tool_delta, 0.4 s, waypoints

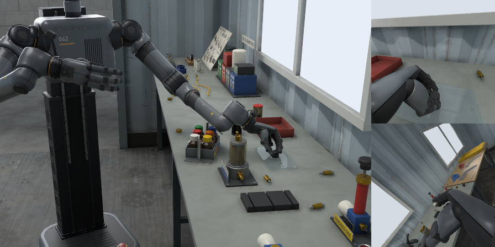R -228 289 1305, 80 22 55, 55 7 -83, 96, tips 17 -13 122, 29 106 123, 6 107 125, -18 107 121. L 343 661 1581, 35 82 -44, -79 0 -62, 18, tips 16 -26 123, 25 -61 125, 6 -61 124, -13 -40 60. Base. Camera 692, 0 33 94, 100 0 0

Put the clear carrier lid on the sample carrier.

R500500500 L522499468500499500485t504476492i499513495m500511495r500499497 B500500500
